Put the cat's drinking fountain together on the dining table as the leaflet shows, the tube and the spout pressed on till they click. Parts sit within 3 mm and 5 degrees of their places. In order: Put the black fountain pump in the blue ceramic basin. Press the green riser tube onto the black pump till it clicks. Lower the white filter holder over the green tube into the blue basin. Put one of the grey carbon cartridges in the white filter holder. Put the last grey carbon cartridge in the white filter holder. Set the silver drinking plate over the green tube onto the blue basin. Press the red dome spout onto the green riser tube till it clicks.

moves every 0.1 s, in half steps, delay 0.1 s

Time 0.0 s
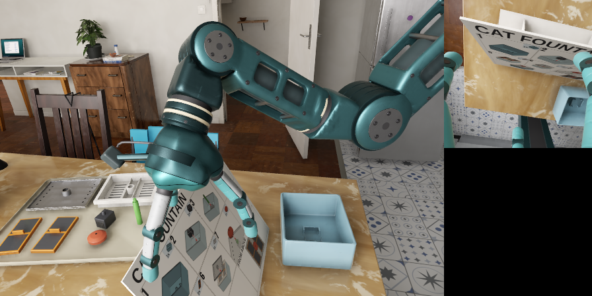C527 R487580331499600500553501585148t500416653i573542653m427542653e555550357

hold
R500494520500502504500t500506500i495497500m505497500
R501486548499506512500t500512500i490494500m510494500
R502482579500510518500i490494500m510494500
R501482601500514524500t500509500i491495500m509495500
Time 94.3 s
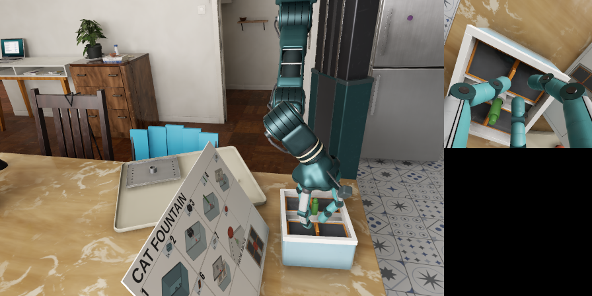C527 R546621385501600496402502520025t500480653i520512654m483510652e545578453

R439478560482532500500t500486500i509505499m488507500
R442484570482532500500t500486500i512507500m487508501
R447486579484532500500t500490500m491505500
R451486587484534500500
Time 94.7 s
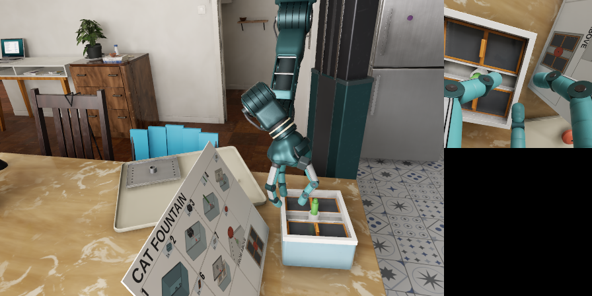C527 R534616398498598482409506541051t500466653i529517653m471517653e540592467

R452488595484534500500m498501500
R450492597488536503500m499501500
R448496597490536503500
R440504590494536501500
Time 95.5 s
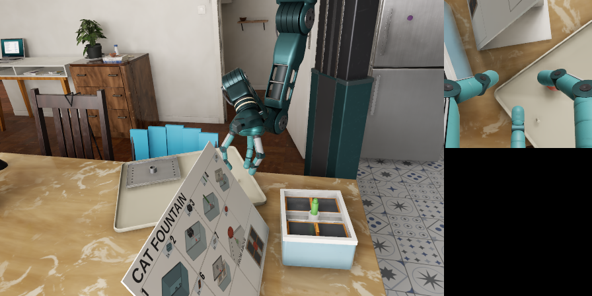C527 R508616434483595473440512579058t500463653i532519653m468519653e540608498

R413518561500532502500
R413514563500532500500
R413512565498532502500
R415510565498532502500
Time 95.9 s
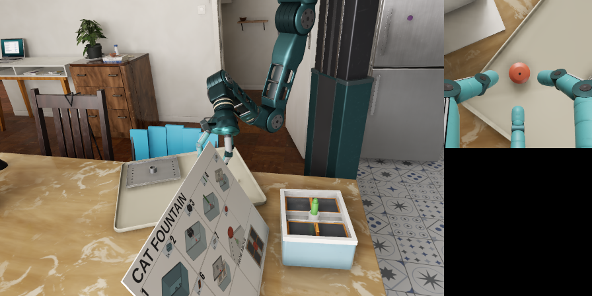C527 R489619448478595477460513591058t500463653i532519653m468519653e538609504

R416510568498530502500
R416510568498530502500
R416512568498532502500
R415512565498532502500
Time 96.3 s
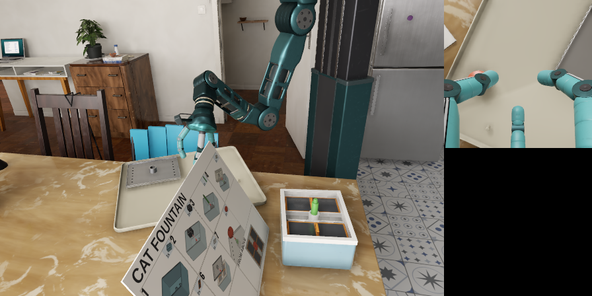C527 R471622462472594480481515597058t500463653i532519653m468519653e534609509

R415512565498532502500
R415512563498530502500
R415512563498530500500
R415512561500530500500
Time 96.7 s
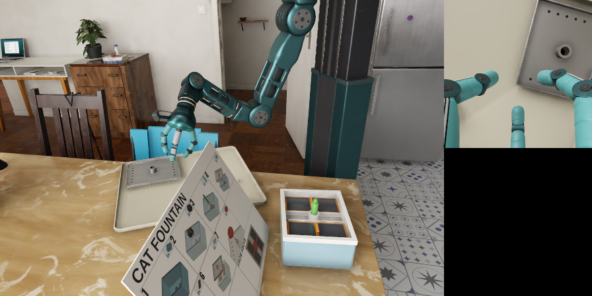C527 R453625476468594485504517599058t500463653i532519653m468519653e528607513

R419512560500530502500
R434510551498526502500
R452506539498518502500
R474502521500510502500
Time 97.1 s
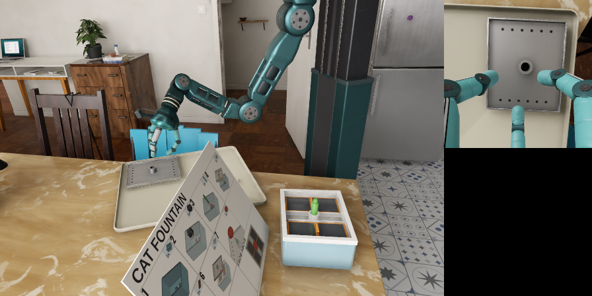C527 R437627488466594490523518596058t500463653i532519653m468519653e521604516

R491500507
hold
hold
hold
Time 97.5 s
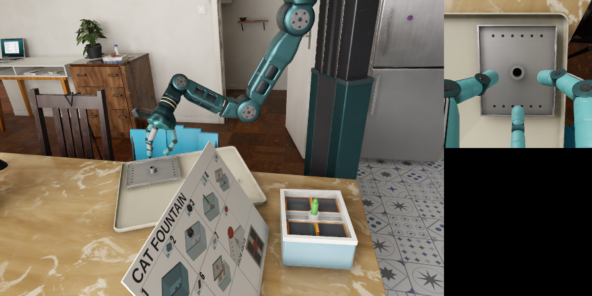C527 R435627490465593492526518595058t500463653i532519653m468519653e519603517

R494510497503500490500t500503500i497498500m503498500
R488520497504500480500t500505500i495497500m505497500
R483526494507500475500t500505500
R483530494507500471500t500505500i495497500m505497500
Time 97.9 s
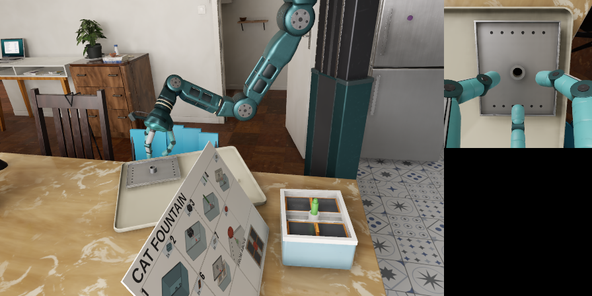C527 R434630490474596494527514595051t500466653i529517653m471517653e516601516

R483530494507500471500t500503499i497498499m503498499
R482532496507500473500t500509497i488493496m512493496
R488536497506500479500t500503499i496498499m503498499
R492540497504500484500t500509498i488493496m511494496
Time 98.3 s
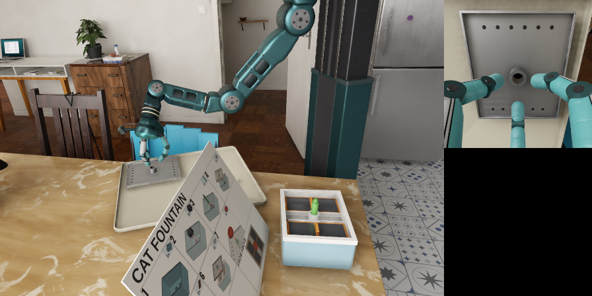C527 R430637489495600499529502596035t500473651i522513651m478512651e504592514

R496538500t500498502i504502502m496503502
R498532500
R500520500t500495502
R500506500500500500500
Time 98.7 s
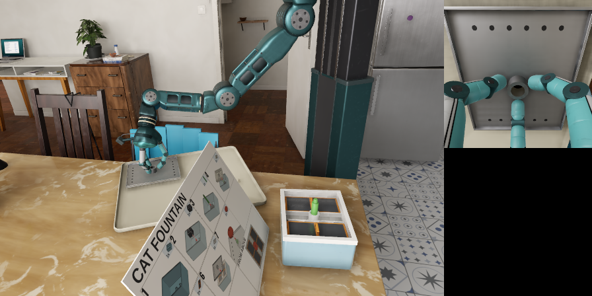C527 R430645488500600500529500596036t500473652i522513652m477513652e500589513

hold
Rt500503500i497499500m502499500
Rt500505500i496497500m504498500
Rt500505500
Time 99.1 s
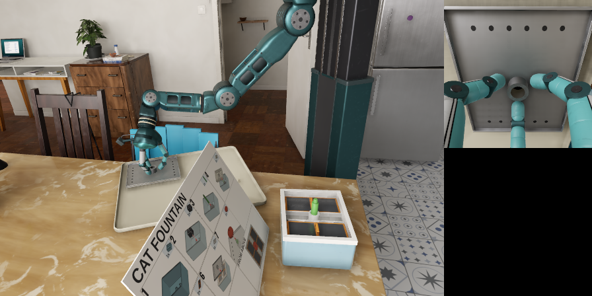C527 R430645488500600500529500596037t500473653i523513653m477514652e500588513

Rt500505500i495497500m504498500
Rt500505500i495497500m504498500
Rt500505500m504498500
Rt500505500i495497500m504498500
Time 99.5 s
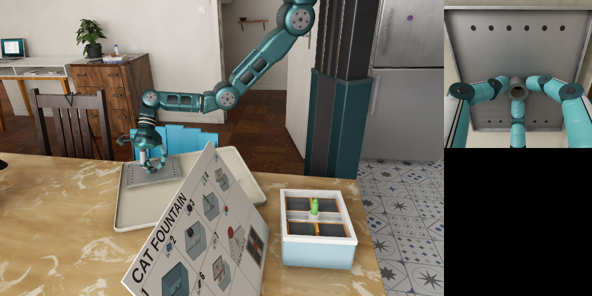C527 R430645488500600500529500596025t500479653i518510653m481511652e500588513

Rt500501499i498499499m501500499
Rt500509496i489493494m510494495
Rt500517491i479488487m520489488
Rt500523488i473484481m526485483
Ri474485482
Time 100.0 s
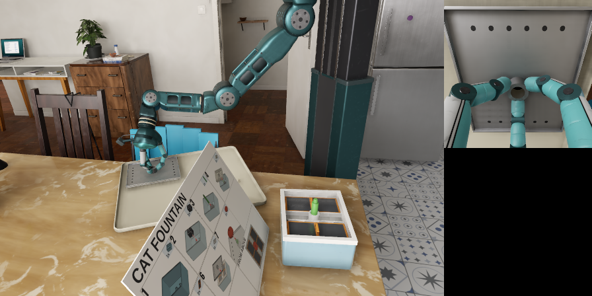C527 R430645489500600500529500596021t500481652i516509652m483510652e500589513

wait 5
R500496500
hold
hold
hold
R504474496
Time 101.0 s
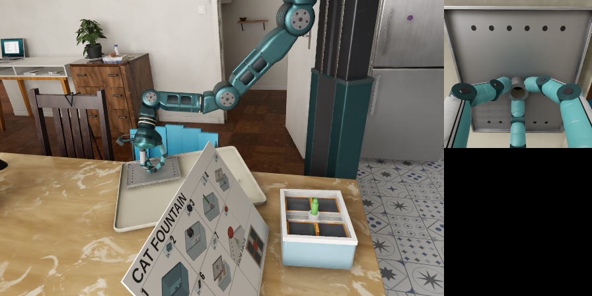C527 R430645489500600500529500596020t500481652i516509652m484509651e500589513

R513452491500498500500
R541452474500492500500
R573466457500486500500
R594478450500484500500
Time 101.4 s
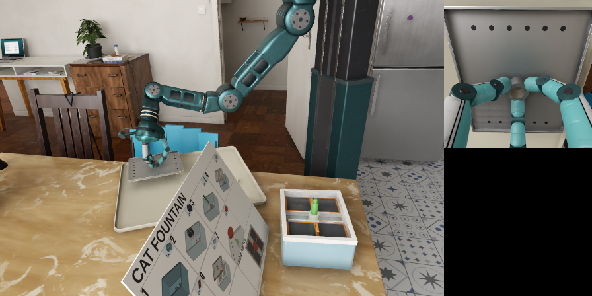C527 R436637485500600500525500597020t500481652i516509652m484509651e503591512

R600484450500482498500
R603490457500482498500
R604492463500482498500
R606492465500484498500
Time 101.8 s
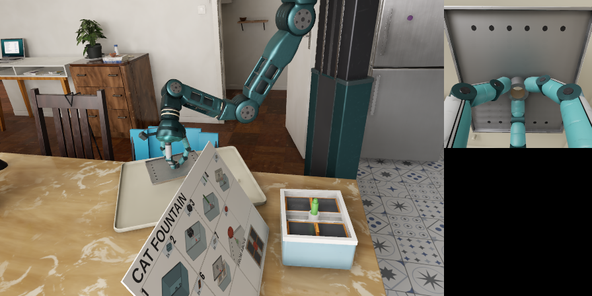C527 R457634475499600500512500599020t500481652i516509652m484509651e516600509

R606492467500484498500
R606492467498484498500
R606490465498484498500
R604486463498484498500
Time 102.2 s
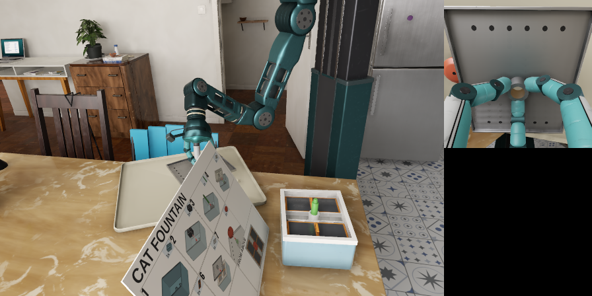C527 R479632468499600499501501600020t500481652i516509652m484509651e530607508

R603484459498482498500
R599478454496482500500
R596474450494484499500
R592470447494484499500
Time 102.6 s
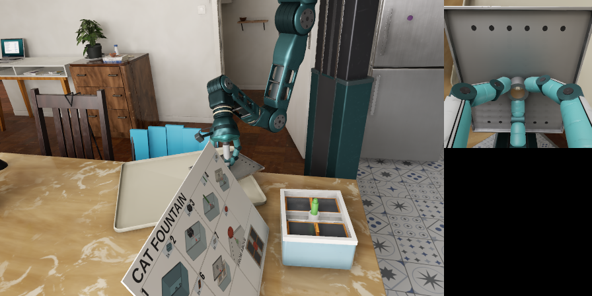C527 R500628459499600498488502599020t500481652i516509652m484509651e541611508

R590466445494484499500
R589462441494484499500i475484483m524486485
R585462439492484499500
R583462436492482499500
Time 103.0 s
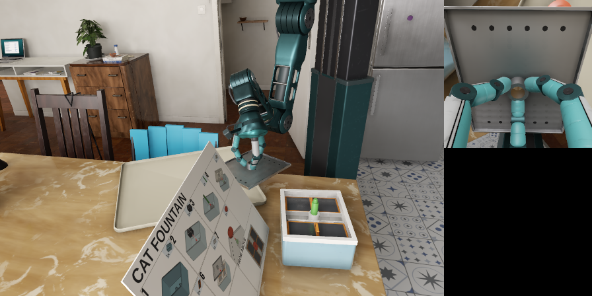C527 R520621447499600494477506597020t500481652i516509652m484509651e546611504

R579462434492480499500
R576464428494476499500
R569466421496472500500
R561470414498470498500
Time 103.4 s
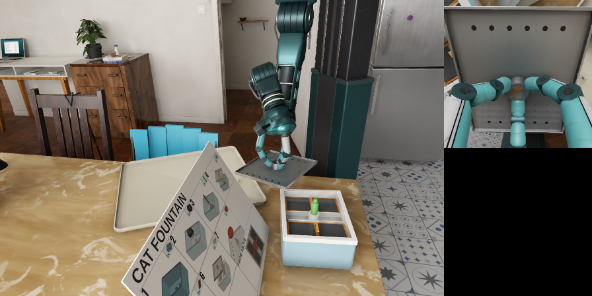C527 R536613432500599489461510592020t500481652i516509652m484509651e548609495

R554474409500466500500
R544480406504464502500
R536486409506462503500
R529496417508464503500i475484483
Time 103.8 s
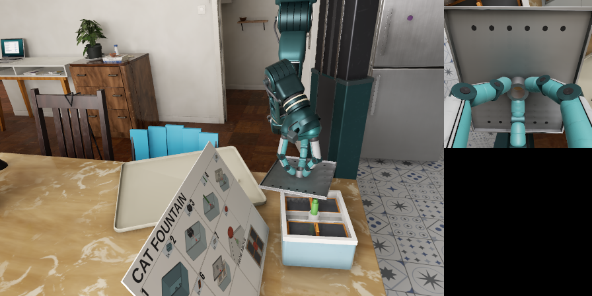C527 R547609413502600492440507579020t500481652i516509652m484509651e548601478

R524504426508466503500i475484483
R518508442506470503500i475484483
R512510459504478502500i475484483
R504508480502488500500i475484483
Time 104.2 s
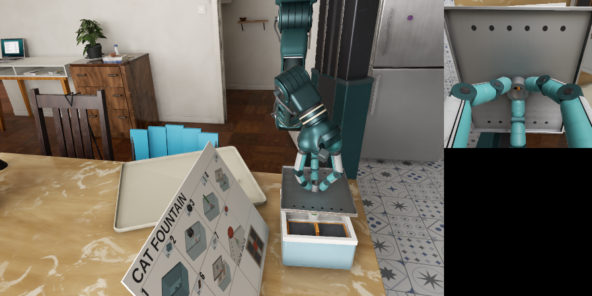C527 R552610399501600499423501564020t500481652i516509652m484509651e549592464

Ri475484483
R498498502498500500500i475484483
Ri475484483
R500498500i475484483
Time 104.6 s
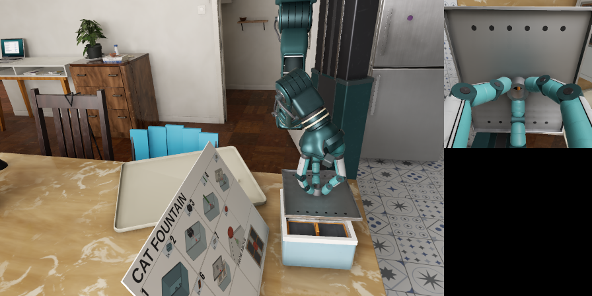C527 R553611398501600499421501561020t500481652i516509652m484509651e549590462

Rt500522488i475484483
Ri475484483
R500500500i475484483
R500506500i475484483
R498510502i475484483
R498510502i475484483
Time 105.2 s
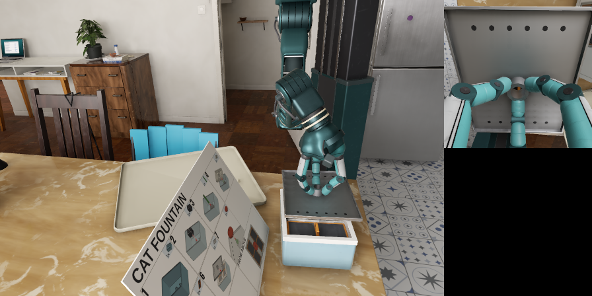C527 R553611397501600499421501561020t500482652i516509652m484509651e549590463

R498508500i475484483
R500508500i475483483
R500510500i475483483
R500510500i475483483
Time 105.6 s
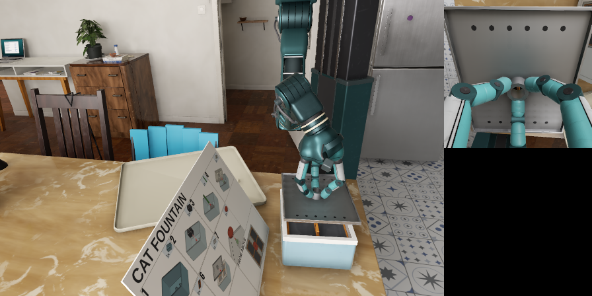C527 R552614397501600499421501561020t500481652i516509652m484509651e549591464

R500510500i475483483m523486485
R500510502i475483483
R500510502i475483483
R500510500i475483483
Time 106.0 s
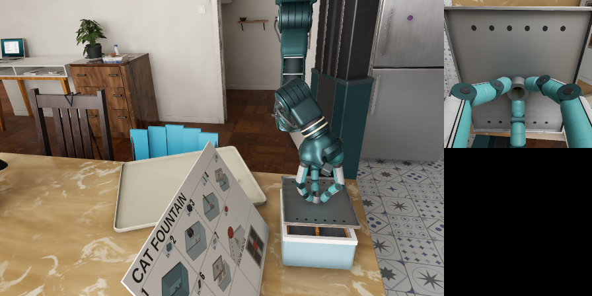C527 R552616397501600499421501561020t500481652i516509652m484509651e549592465

R500510500i475483483
R500510500502498502500i475483483
R500508500i475483483
R500506500502500502500i475483483
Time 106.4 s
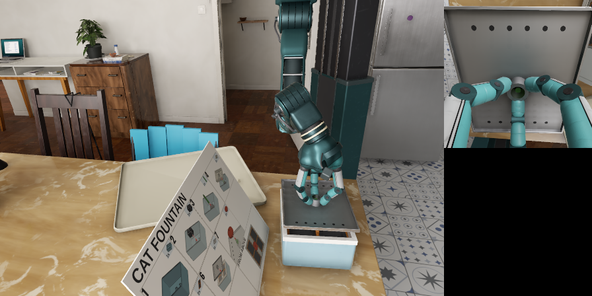C527 R552619397500600499421500561020t500481652i516509652m484509651e550593465

R500508502502500502500i475483483
R500508502504500502500i475483483
R500508500i476483483
R500508500i476483483
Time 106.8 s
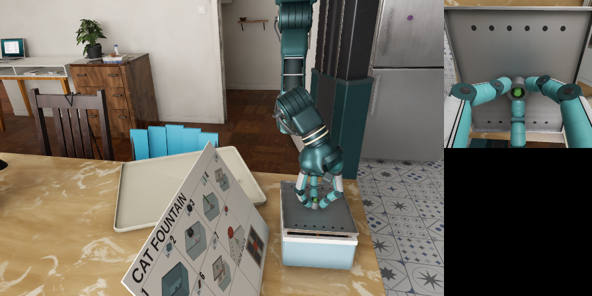C527 R552621398498600501420498560020t500481652i516509652m484509651e550593465

R500508500500500502500i476483483
Ri476483483
R502500498i476483483
R502498496i476483483
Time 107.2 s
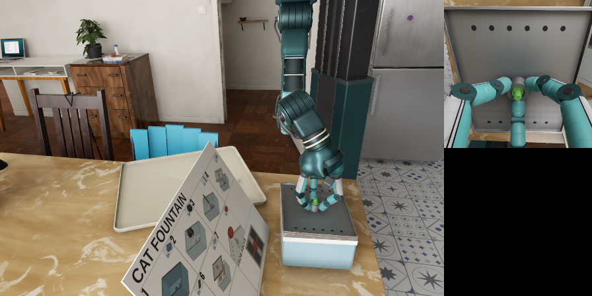C527 R552622397497600502421497561020t500482652i516509652m484509651e551593465

R502498496i476483483
R502498498i476483483
R502500500498500498500i476483483
R500502500496500496500i476483483
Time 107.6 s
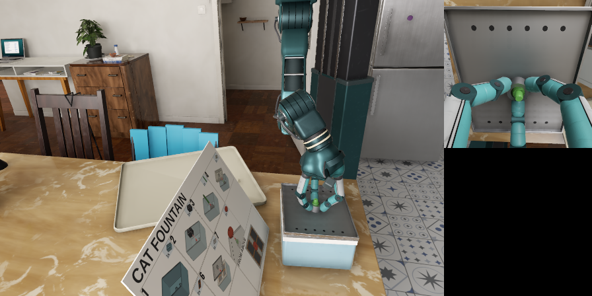C527 R552623397497600502420497561020t500482652i516509652m484509651e551593465

R498504502i476483483
R498506502496500498500i476483483
R498506502496500498500i476483483
R498506504i476483483
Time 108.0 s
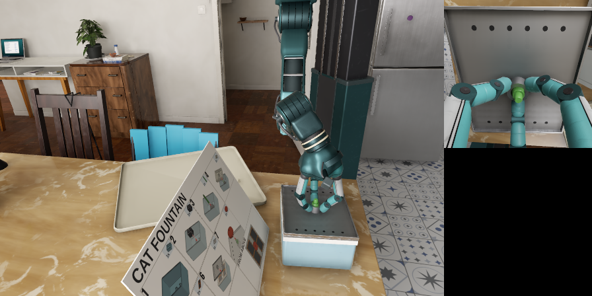C527 R552624397500600500420500561020t500482652i516509652m484509651e550594466

Ri476483483
R500502502i476483483
Ri476483483
Ri476483483
Ri476483483m523486486
Rt500511495i487491493m512493494
Rt500499500i499500500m501500500
Ri501500500m499500500
Rt500499500i501501500m499501500
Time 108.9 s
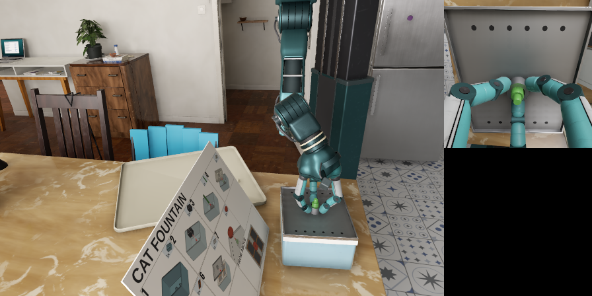C527 R552624397500600499420501561023t500480652i517510653m483510652e550595468

Rt500499500i501501500m498501500
Rt500498500i502501500m498501500
Rt500494500i505503500m495503500
Rt500495500m496502501
hold
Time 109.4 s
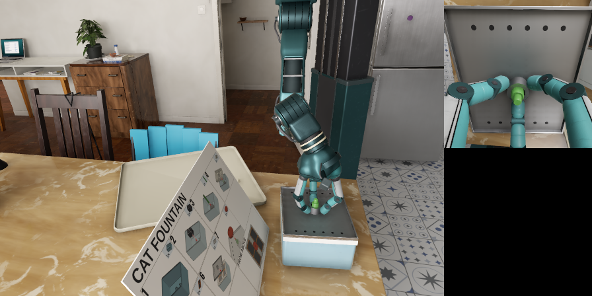C527 R552625397500600499420501561029t500477653i520511653m480511652e550595468

hold
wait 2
R500498500
R500496500
hold
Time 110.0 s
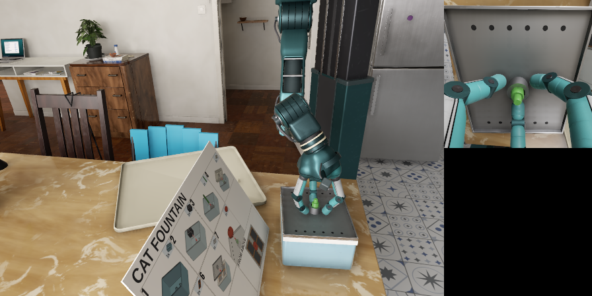C527 R552625397500600499420501561036t500474653i523513653m477513653e550595468

hold
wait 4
R500502500
hold
hold
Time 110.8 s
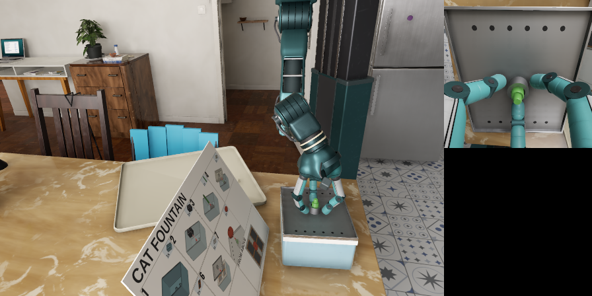C527 R552624397500600499420501561036t500474653i523513653m477513653e550595467

hold
R500474502
R496450504498502500500t500498500i502501500m498501500
R480440514492506499500t500492500i507504500m493504500
R462448532486514501500t500487500i511506500m488507500
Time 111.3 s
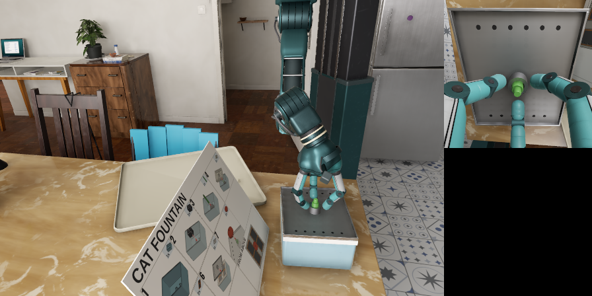C527 R552619398500600498421502561037t500473653i523513653m477513653e550594466

R442466552480520502500t500483500i515508500m485509500
R429488567477524504500t500486500i513507500m487507500
R424510574479526504500
R422526572481526506500
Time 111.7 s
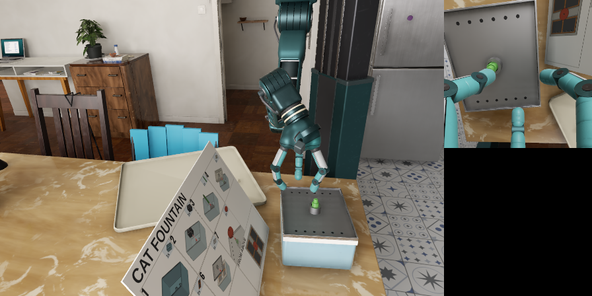C527 R541612407498599484429510570069t500456653i537521653m463521653e546600476

R420536570487524507500
R420538568491524505500
R418534568494526503500
R418530568496528504500
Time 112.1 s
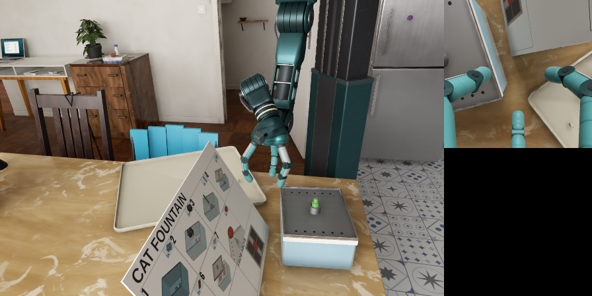C527 R524618422491596474443516580077t500453653i541524653m459523653e545608494

R418530568498528504500
R419530566500528504500
R419530566500526504500
R423530562498526504500
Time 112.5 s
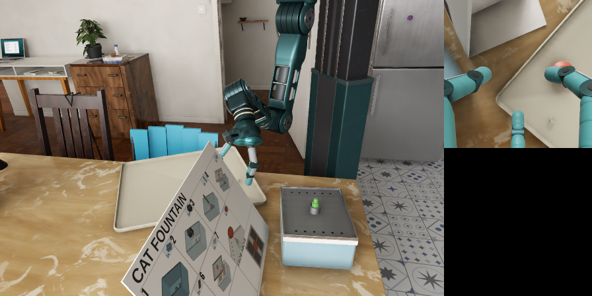C527 R506624436484595474460518590078t500453653i541524653m459523653e546611505

R436526552498522504500
R454520539500516502500
R474510521502508502500
hold
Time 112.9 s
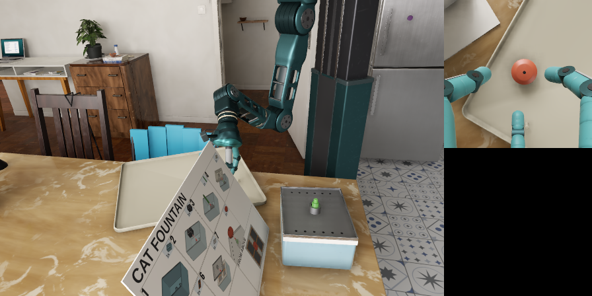C527 R492630447479595475474519595078t500453653i541524653m459523653e547612511

hold
hold
hold
R496508496507500493500t500503500i497499500m503498500
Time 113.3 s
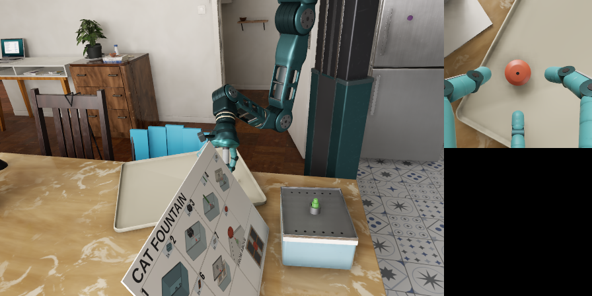C527 R491630448478595476475518595078t500453653i541524653m459523653e547612511

R491518491516500486500t500505500i496497500m505497500
R487526487520500480500t500505500
R487530487522502478500t500505500i495497500m505497500
R487532487522500478500t500501500i499499500m502499500
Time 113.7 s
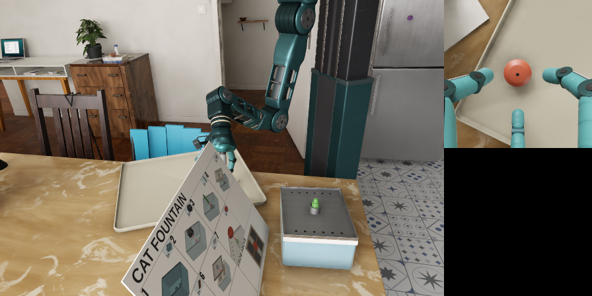C527 R490634447486598485476511597070t500457653i538522653m463521653e541610506

R489532487520500480500t500510498i488493497m512493497
R493534493513500487500t500503500i498499500m502499500
R496534498t500509498i490494497m510494497
R500530500t500498501i503502501m496502501
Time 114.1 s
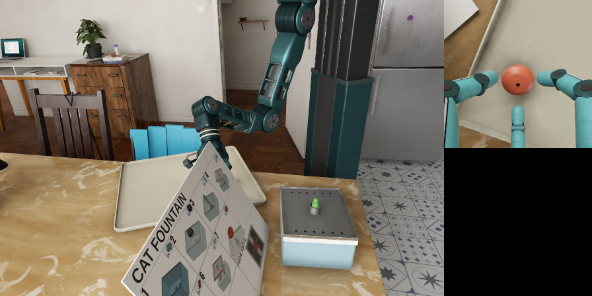C527 R488641445500600500478500597053t500464652i530517651m471517652e533607500

R502524500500500500500
R500514500
Rt500498500
hold
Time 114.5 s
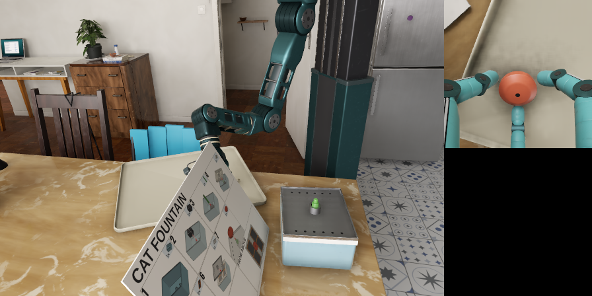C527 R488646445500600500477500597058t500463653i532519652m468519652e534607500

Rt500504500i498499500m503499500
Rt500505500i496498500m504497500
Rt500505500
Rt500505500i496498500m504497500
